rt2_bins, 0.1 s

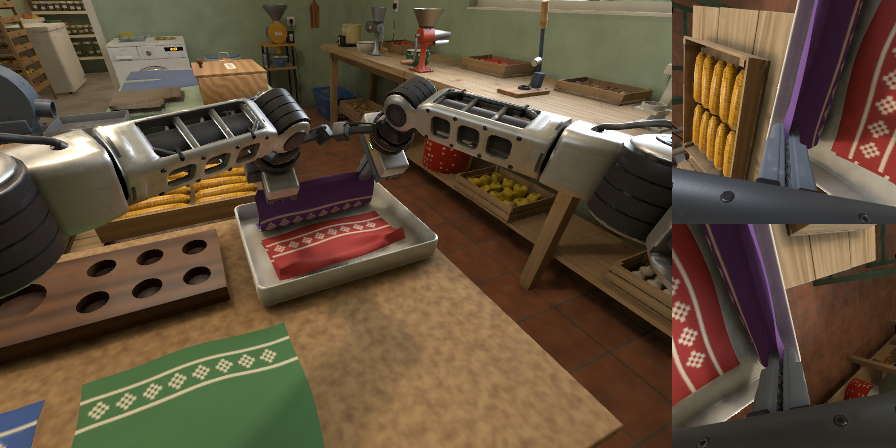R 698 -198 875, 61 11 -79, 77 14 62, 2. L 663 -9 874, 61 12 -78, -77 -15 -62, 2. Base. Head -12 35. Camera 126 -18 1164, 80 -17 -57, -21 -98 0

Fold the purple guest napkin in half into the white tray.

0 124 127 124 128 132 128 248 124 127 124 127 132 128 248 128 128 128 128 128
